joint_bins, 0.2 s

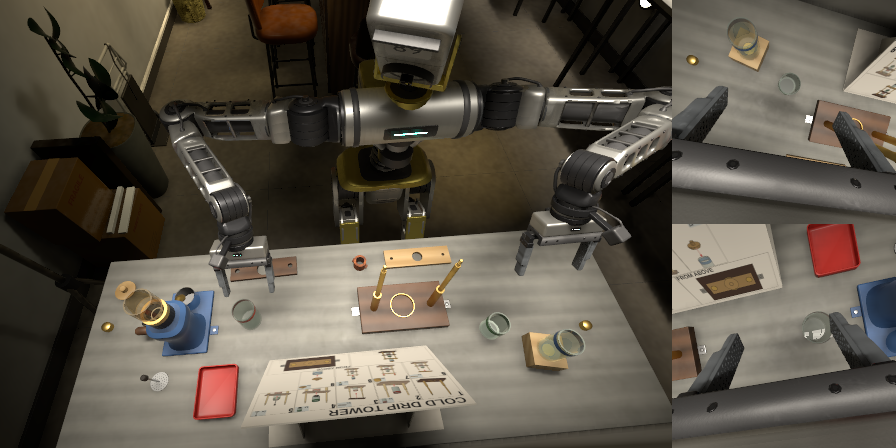R joints 104 105 -104 135 -109 66 -146, 360 -388 991, 50 0 -86, -1 -100 0, 90. L joints 118 66 -101 130 -95 83 -116, 408 239 1078, 42 0 -91, 0 -100 0, 110. Torso joints 427. Base. Camera 641 -206 1705, -51 3 -86, 10 100 -2

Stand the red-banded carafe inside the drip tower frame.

111 142 111 122 111 98 118 209 128 128 128 128 128 128 128 255 128 128 128 128
